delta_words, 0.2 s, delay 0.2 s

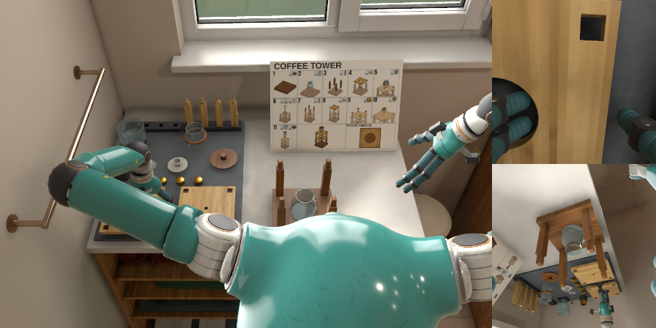R 354 838 764, -51 84 19, -35 0 -94, 126, tips 0 -75 146, 12 74 147, -12 74 147. L -321 1137 874, 0 100 0, 100 0 -3, 71, tips 0 45 146, 12 -44 146, -12 -43 146. Base. Camera 1971, -3 74 68, 100 4 0

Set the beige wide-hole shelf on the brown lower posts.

R near 1 L right 0 tipaway 0 close 10t500495500i500505500m500505500 B500500500
